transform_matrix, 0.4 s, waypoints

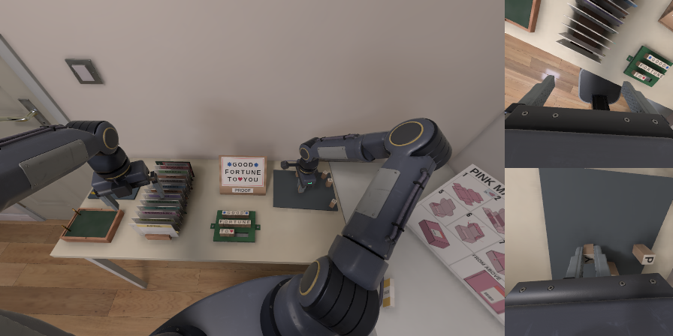R 460 -391 46, 0 0 -100, 97 -24 0, 16. L 445 165 275, 0 0 -100, 0 -100 0, 110. Base. Camera 46 -27 776, 61 -22 -76, -34 -94 0
right matrix: 0.241 0.971 -0.001 0.460 0.971 -0.241 0.003 -0.391 0.003 -0.002 -1.000 0.046; gripper: 0.016
left matrix: 1.000 0.000 -0.002 0.445 0.000 -1.000 0.002 0.165 -0.002 -0.002 -1.000 0.275; gripper: 0.110
base: 0.000 0.000 0.000

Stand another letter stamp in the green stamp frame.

right matrix: 0.325 0.946 0.000 0.456 0.946 -0.325 0.003 -0.383 0.003 -0.001 -1.000 0.097; gripper: 0.000
left matrix: 1.000 0.000 -0.001 0.445 0.000 -1.000 0.002 0.165 -0.001 -0.002 -1.000 0.276
